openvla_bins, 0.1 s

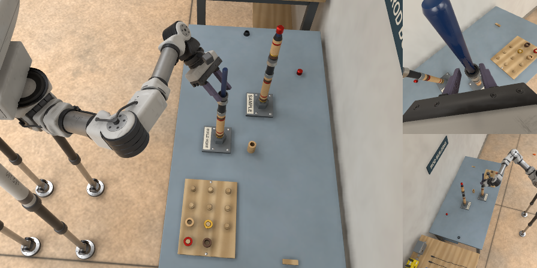R 66 -131 1183, 61 69 38, -57 72 -39, 43. Base. Camera 1267, 0 -49 -87

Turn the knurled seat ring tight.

128 128 128 128 114 102 99 128 128 128
